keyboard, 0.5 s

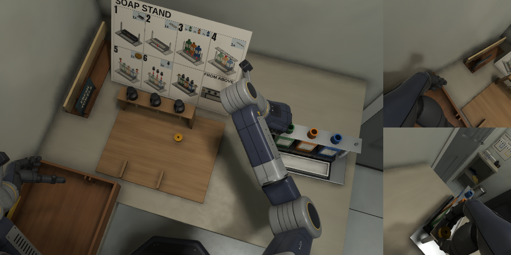R 214 925 361, 0 100 1, 100 0 2, 20, tips 14 28 124, 24 63 125, 7 64 125, -10 42 56, -22 42 51. L -376 876 212, 60 75 29, 75 -39 -53, 96, tips 15 12 123, 21 -106 124, 4 -106 125, -13 -107 122, -28 -104 102. Base. Camera 1072, -1 94 35, 100 1 0

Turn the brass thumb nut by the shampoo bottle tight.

R> d1 s1 q50 z8 thumb -1 -7 0 index 0 5 0 middle 0 6 0 ring 0 0 2 little 0 -1 1 L> s1
